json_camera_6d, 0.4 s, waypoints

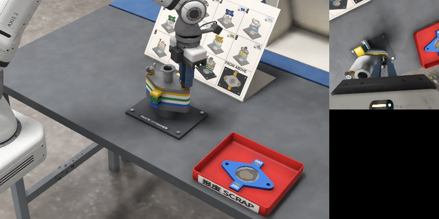R 59 -79 1517, -2 81 59, 54 51 -67, 16. Base. Camera 978, 2 -81 -59
{"arm": {"position": [0.059, -0.079, 1.517], "rotation": [0.839, -0.305, 0.451, 0.544, 0.506, -0.669], "gripper": 0.016}, "base": [0.000, 0.000, 0.000]}

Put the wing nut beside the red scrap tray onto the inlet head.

{"arm": {"position": [0.060, -0.078, 1.518], "rotation": [0.840, -0.303, 0.450, 0.542, 0.506, -0.671], "gripper": 0.042}, "base": [0.000, 0.000, 0.000]}
